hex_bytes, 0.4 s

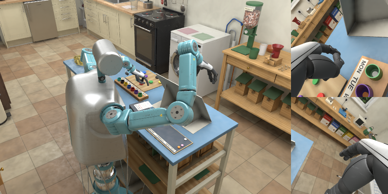R 271 603 1053, 0 100 0, 94 0 35, 96, tips 15 -12 123, 21 106 124, 4 106 125. L -47 994 1706, 0 100 0, -98 0 -19, 0, tips 33 -78 94, 29 -110 122, 6 -40 64. Base. Camera 1090, 0 55 84, 100 0 0

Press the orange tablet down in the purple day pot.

8008008008008008000008008008008008008008008008007E785181D800800800FFF800800800800800800800800800800800800
